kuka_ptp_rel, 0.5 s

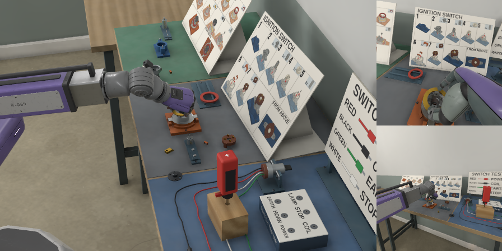R joints -7 98 72 30 -62 0, 680 199 66, -10 49 -87, 98 20 0, 22, tips 16 16 122, 15 73 123, 7 32 73, -8 29 66, -17 31 59. Torso joints 513. Base. Camera 1029 -1370 1153, -17 79 -58, 98 19 -3

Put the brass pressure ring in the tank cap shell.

PTP_REL {A1 0.22, A2 -1.72, A3 0.3, A4 1.31, A5 1.05, A6 -1.54}
GRIP(7.6)
